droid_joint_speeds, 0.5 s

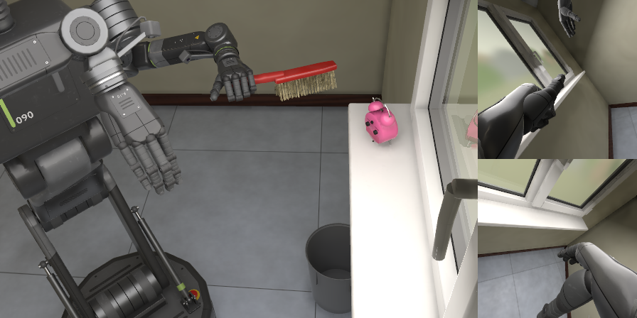R joints 118 7 -89 95 -98 91 -93, 429 73 270, 0 0 -100, 100 0 0, 96, tips 15 -12 123, 21 106 124, 4 106 125, -13 107 122, -28 104 102. L joints -44 8 64 127 -63 68 111, 194 390 45, 63 -29 -72, -67 28 -69, 0, tips 65 -95 80, 22 -43 66, 5 -39 64, -12 -39 65, -28 -41 69. Torso joints 386. Camera 1033 -142 867, -60 37 -70, 61 79 -10

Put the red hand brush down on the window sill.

[0.00, 0.00, 0.00, 0.00, 0.00, 0.00, 0.00, 0.00, 0.000, 0.000, 0.000, 0.000, 0.000, 0.000, 0.000, 0.000, 0.000, 0.000, 0.000, 0.000, 0.000, 0.000, 0.000, 0.08, 0.12, -0.41, 0.26, -0.47, -0.44, 0.32, 1.00, 0.000, 0.000, 0.000, 0.000, 0.000, 0.000, 0.000, 0.000, 0.000, 0.000, 0.000, 0.000, 0.000, 0.000, 0.000, 0.000]
